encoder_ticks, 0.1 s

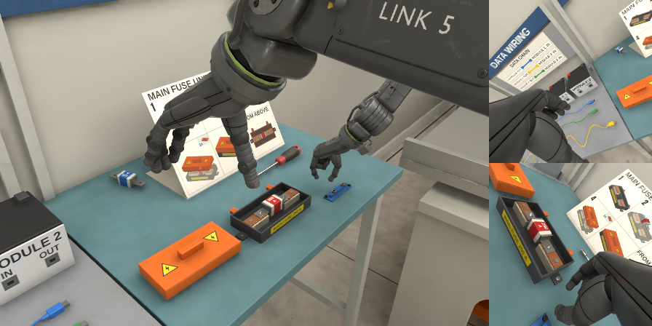R joints 66 59 -111 119 12 -52 87, 426 -200 74, 0 0 -100, 99 16 0, 13, tips 13 22 104, 13 58 105, 5 36 62, -9 33 55, -18 33 50. L joints 38 111 -23 128 94 -60 33, 398 376 425, 0 0 -100, -100 0 0, 81, tips 13 10 103, 18 -89 104, 3 -90 105, -11 -90 102, -24 -88 86. Torso joints 886. Base. Camera 198 680 648, 40 -76 -51, -89 -46 -1
2796,2716,783,3407,2185,1455,3042,13,13,22,104,13,58,105,5,36,62,-9,33,55,-18,33,50,2475,3314,1783,3508,3120,1371,2420,81,13,10,103,18,-89,104,3,-90,105,-11,-90,102,-24,-88,86,886,0,0,2048

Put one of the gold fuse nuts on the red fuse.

2772,2783,761,3402,2134,1556,3000,11,13,23,104,13,55,105,5,37,62,-9,34,55,-18,34,50,2473,3312,1785,3507,3119,1369,2420,81,13,10,103,18,-89,104,3,-90,105,-11,-90,102,-24,-88,86,886,0,0,2048
